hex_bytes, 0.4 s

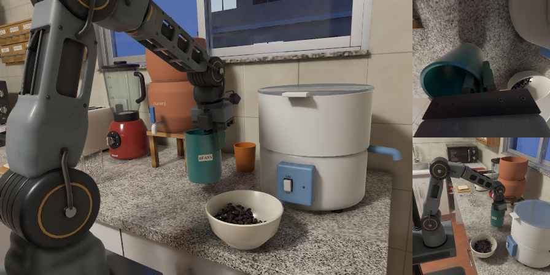R 16 196 748, 9 99 13, 85 -2 -52, 11. Camera 340, -1 23 97, 100 5 0

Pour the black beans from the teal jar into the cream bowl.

7D97D59BD80D805817FF0
